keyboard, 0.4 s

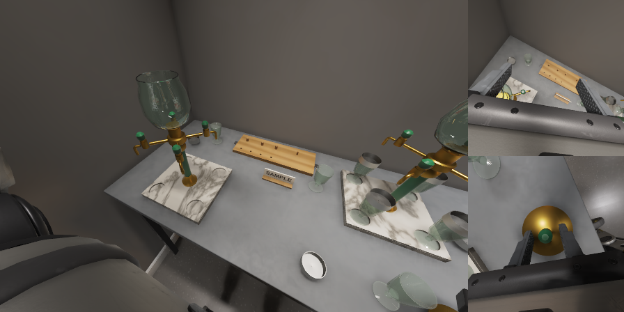R 474 463 -18, 26 94 -22, -64 0 -77, 44. L -30 -36 408, 9 71 70, 99 0 -14, 110. Base. Head 25 43. Camera 510, 0 68 73, 100 0 0

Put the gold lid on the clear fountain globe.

R> x32
